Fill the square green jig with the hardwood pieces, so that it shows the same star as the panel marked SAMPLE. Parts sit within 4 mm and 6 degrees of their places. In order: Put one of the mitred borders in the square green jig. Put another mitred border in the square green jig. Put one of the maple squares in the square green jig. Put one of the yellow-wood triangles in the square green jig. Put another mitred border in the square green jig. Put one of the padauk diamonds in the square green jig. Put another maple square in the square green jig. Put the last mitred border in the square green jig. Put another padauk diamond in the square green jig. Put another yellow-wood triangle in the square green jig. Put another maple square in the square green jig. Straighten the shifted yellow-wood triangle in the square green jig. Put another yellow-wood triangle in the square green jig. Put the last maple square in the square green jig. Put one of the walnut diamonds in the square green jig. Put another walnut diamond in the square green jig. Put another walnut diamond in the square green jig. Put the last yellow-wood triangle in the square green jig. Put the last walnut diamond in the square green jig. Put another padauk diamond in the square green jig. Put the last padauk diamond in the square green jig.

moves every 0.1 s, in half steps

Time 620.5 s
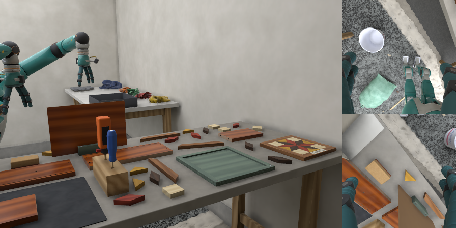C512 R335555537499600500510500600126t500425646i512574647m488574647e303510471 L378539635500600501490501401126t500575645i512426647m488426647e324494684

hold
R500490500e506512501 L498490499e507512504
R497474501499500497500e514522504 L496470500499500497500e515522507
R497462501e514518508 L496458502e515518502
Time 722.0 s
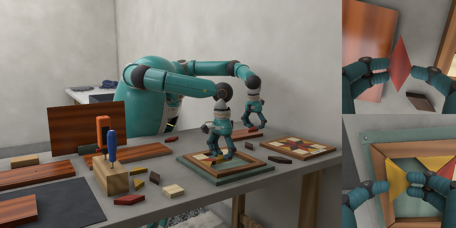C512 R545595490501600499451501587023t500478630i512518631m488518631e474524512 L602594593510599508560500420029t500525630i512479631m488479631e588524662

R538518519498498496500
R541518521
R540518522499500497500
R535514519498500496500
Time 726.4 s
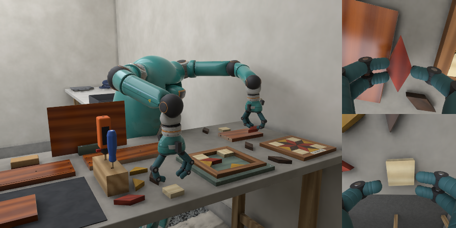C512 R501599455500600500584500554046t500467629i512531631m488531631e452524509 L602594593510599508560500420029t500525630i512479631m488479631e588524662

hold
hold
hold
R504522500t500496506i500507508m500508508
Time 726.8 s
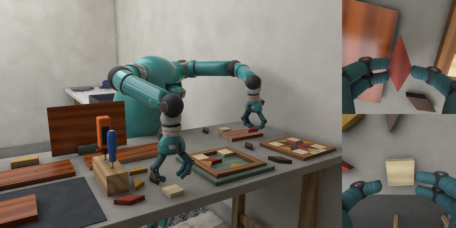C512 R501599455500600500584500554047t500467629i512531631m488531631e452524509 L602594593510599508560500420029t500525630i512479631m488479631e588524662

R507542500t500493509i500507509
R504544500i500506507m500506507
R502532501
R500518500
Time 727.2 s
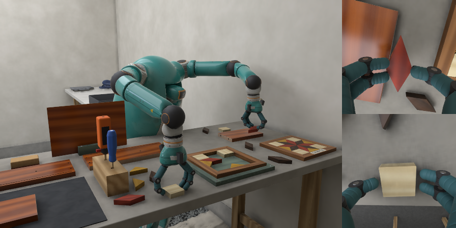C512 R502608455500600500584500554061t500461638i512539639m488539639e455529509 L602594593510599508560500420029t500525630i512479631m488479631e588524662

hold
hold
hold
Rt500502497i500496494m500496494
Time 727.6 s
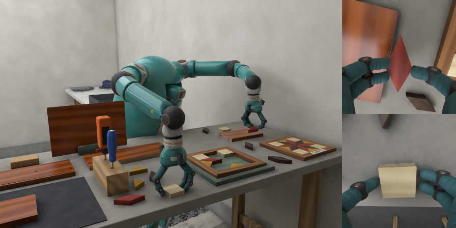C512 R502608455500600500584500554061t500460638i512539639m488539639e455529509 L602594593510599508560500420029t500525630i512479631m488479631e588524662

Rt500505492i500495493m500495493
Rt500505493i500495493m500495493 Lt500485491i500510496m500510496
Ri500495496m500495496
Ri500495498m500495498
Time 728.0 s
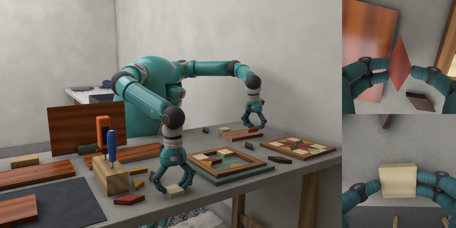C512 R502608455500600500584500554049t500466631i512532631m488532632e455529509 L602594593510599508560500420029t500525630i512479631m488478631e588524662

Rt500501499i500495499
Rt500501500i500496499m500497499
Rt500501503i500498499
R500498500t500503503i500498499m500497499
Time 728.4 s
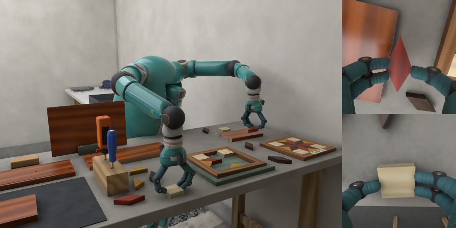C512 R502608455500600500584500554046t500465632i512529631m488529631e455529509 L602594593510599508560500420029t500524630i512478632m488478632e588524662

R500488500t500504500i500497499m500496499
R502478501t500504498e497482501
R507466507t500503497i500497499e497474501
R517458515t500503498i500497500m500496499
